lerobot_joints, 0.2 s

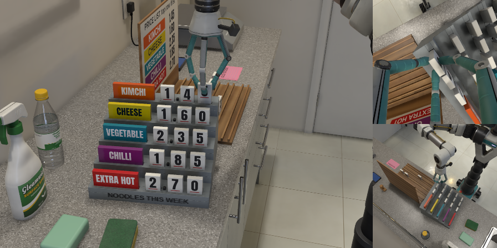R joints 110 51 -92 126 107 -93 40, 466 -167 203, 0 1 -100, 82 57 0, 17, tips 0 -15 199, 13 7 200, -12 9 199. Torso joints 404. Base. Camera 227 921 728, 22 -84 -49, -97 -26 0
{"j1.pos": 109.8, "j2.pos": 51.1, "j3.pos": -92.4, "j4.pos": 126.0, "j5.pos": 106.7, "j6.pos": -92.8, "j7.pos": 40.5, "grip.pos": 9, "thumb_x.pos": 0.0, "thumb_y.pos": -14.9, "thumb_z.pos": 198.8, "index_x.pos": 12.6, "index_y.pos": 6.7, "index_z.pos": 199.5, "middle_x.pos": -12.2, "middle_y.pos": 8.6, "middle_z.pos": 199.2, "t1.pos": 403.6, "forward.pos": 0.0, "left.pos": 0.0, "turn_left.pos": 0.0}

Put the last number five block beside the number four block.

{"j1.pos": 109.0, "j2.pos": 51.3, "j3.pos": -92.8, "j4.pos": 126.4, "j5.pos": 105.7, "j6.pos": -92.3, "j7.pos": 40.5, "grip.pos": 1, "thumb_x.pos": 0.0, "thumb_y.pos": -12.6, "thumb_z.pos": 198.5, "index_x.pos": 5.0, "index_y.pos": 1.8, "index_z.pos": 196.5, "middle_x.pos": -8.4, "middle_y.pos": 9.1, "middle_z.pos": 198.2, "t1.pos": 403.6, "forward.pos": 0.0, "left.pos": -0.1, "turn_left.pos": 0.0}
